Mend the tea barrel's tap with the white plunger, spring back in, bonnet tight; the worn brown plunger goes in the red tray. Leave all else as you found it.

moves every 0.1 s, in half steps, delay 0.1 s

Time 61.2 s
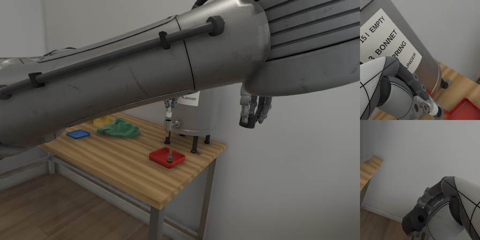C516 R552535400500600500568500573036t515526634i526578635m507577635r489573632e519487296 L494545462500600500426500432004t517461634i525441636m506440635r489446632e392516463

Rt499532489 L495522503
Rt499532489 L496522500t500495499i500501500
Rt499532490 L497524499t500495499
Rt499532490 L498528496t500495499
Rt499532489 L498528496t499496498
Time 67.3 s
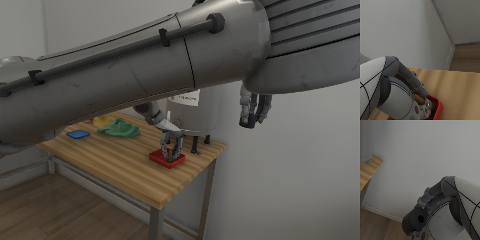C516 R552535401500600500568500573036t514526634i526578635m507577635r489573632e519487296 L499590443500600500404500472014t516464635i525434636m506434636r489439632e391546461

Rt500531490 L497434499500488500500t501493498i499506499m500504499r500502500e515464499
Rt500531490 L497414499500484500500e517454499
Rt500531490 L497406499500482500500t501493498e522448494
Rt500531490 L497402499501482502500e521440492
Rt500531490 L498404496501482502500e522438490
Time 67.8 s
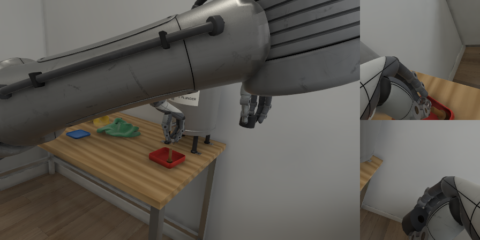C516 R552534400500600500568500573036t514526634i526578635m507577635r489573632e519487296 L499570443500600500409500459013t516464635i525435636m506435636r489441631e394536461

Rt500531490 L497404499500482500500e520438491
Rt500531490 L494406507500480500500e515440489
Rt500531490 L491410524500478500500e513442490
Rt501531490 L485432547500478500500e497454499
Rt501531490 L475466574502478499500e487478510
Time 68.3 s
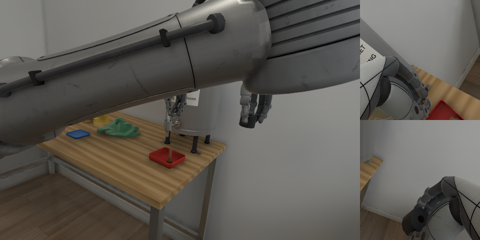C516 R552535400500600500568500573036t514526634i526578635m507577635r489573632e519487296 L498545446500600500418500443013t516464635i525435636m506435636r489441631e397519459

Rt501531490 L474488581503482501500e480496514
Rt501531490 L478498566500486500500
Rt501531490 L486500540500490500500
Rt501531490 L493500514
Rt501531490
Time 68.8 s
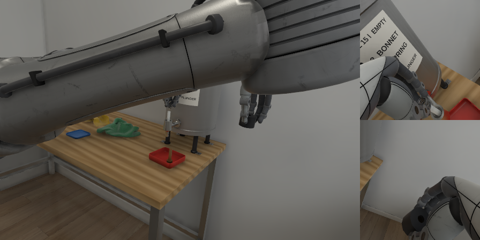C516 R552535401500600500568500573036t514526634i526578635m507577635r489573632e519487296 L494543462500600500427500432013t516464635i525435636m506435636r489441631e392516463

Rt501531490
Rt501531490
Rt501531490 L496502500
Rt501531490 L496510497
Rt501531490 L496520497
Rt501531490 L497526499
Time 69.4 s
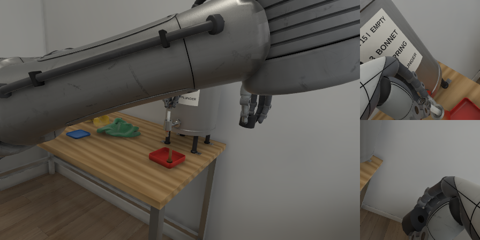C516 R552535401500600500568500573036t514526634i526578635m507577635r489573632e519487296 L494545462500600500427500432013t516464635i525435636m506435636r489441631e392517463

Rt501531490 L497530499
Rt501531490 L496534500
Rt501531490 L496536500
Rt501531490 L497534499
Rt501531490 L497524499
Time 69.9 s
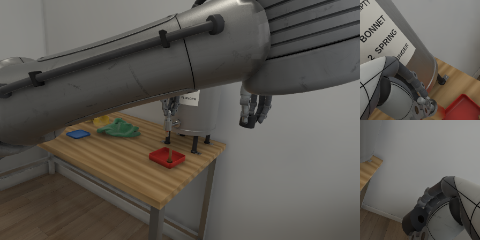C516 R552535401500600500568500573036t514526634i526578635m507577635r489573632e519487296 L494554462500600500427500432013t516464635i525435636m506435636r489441631e391523464

Rt501531490
Rt501531490
Rt501531490
Rt501531490
Rt501531490 Lt500496499i500503499m500501499
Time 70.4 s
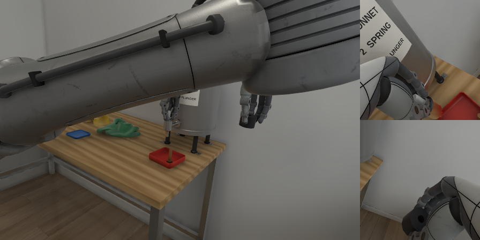C516 R552535400500600500568500573036t514526634i526578635m507577635r489573632e519487296 L494557462500600500426500432013t516464635i525435636m506435636r489441631e391523464

Rt501531490 Lt500500501i500501500m500501500
Rt501531490 L497496499t500501500i500499500m500499500r500499500
Rt501531490
Rt501531490 L497484499t500500499i500498500m500498500r500498500
Rt501531490 L497460499t500501500r500498500
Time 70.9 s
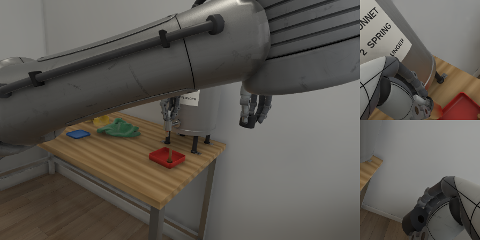C516 R552535401500600500568500573036t514526634i526578635m507577635r489573632e519487296 L494556462500600500426500432016t516466635i525433636m506434636r489440631e391523464

Rt501531490 L493438499t499505500i500495500m500495500r500494500
Rt501531490 L487424502t499507500i500493500m500493500r500490500e506464495
R488498508502496499500t501531490 L467432509500496500500t499508499i500491499m500491499r500487500e489476505
R472500524500492500500t501531490 L432458519500490500500i500495499r500489500
R454502544500486500500t501531490 L407480528500486500500m500497500r500493500
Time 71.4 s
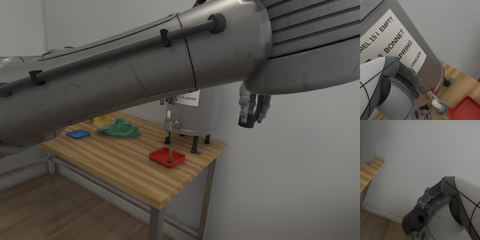C516 R551535402500600500567500574036t514526634i526578635m507577635r489573632e519487296 L489540463500600500428500431032t515474634i525425636m506425635r489428631e390515464

R440504560500480500500t501531490 L396490534500484500500t500501500
R434506567500476500500t501531490 L396492532498484501500
R432506567500476500500t501531490 L397492531498484501500
R431506568502476499500t501531490 L399492530499484503500e423506525
R429506569502474499500t501531490e500498566 L398492528499482503500e425506520
